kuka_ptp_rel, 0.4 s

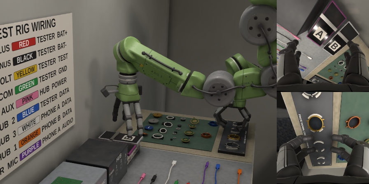R joints -33 -34 31 121 106 165 119, 261 -75 843, -1 0 -100, 94 33 -1, 39, tips 18 -27 130, 18 28 130, -18 27 130, -18 -27 131. L joints 24 -24 86 53 117 152 -116, 434 357 932, 1 0 -100, 88 -48 1, 126, tips 18 74 147, 18 -74 147, -18 -74 147, -18 74 147. Torso joints 704. Base. Camera -363 1279 1412, 61 -74 -29, -77 -64 2

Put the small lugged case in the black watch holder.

R: PTP_REL {A1 15.48, A2 3.50, A3 6.46, A4 -9.97, A5 0.63, A6 -0.91, A7 -9.54}
R: GRIP(39.3)
L: PTP_REL {A1 0.00, A2 -0.05, A3 0.04, A4 0.03, A5 -0.01, A6 0.01, A7 -0.01}
